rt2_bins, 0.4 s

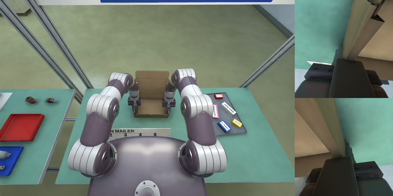R 415 -158 24, -37 0 -93, -1 -100 0, 13. L 429 96 22, -35 1 -94, -2 -100 0, 14. Base. Head 0 58. Camera 4 -1 888, 53 0 -85, 0 -100 0

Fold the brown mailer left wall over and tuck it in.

0 127 129 124 129 128 128 205 128 128 128 128 128 128 221 128 128 128 128 128
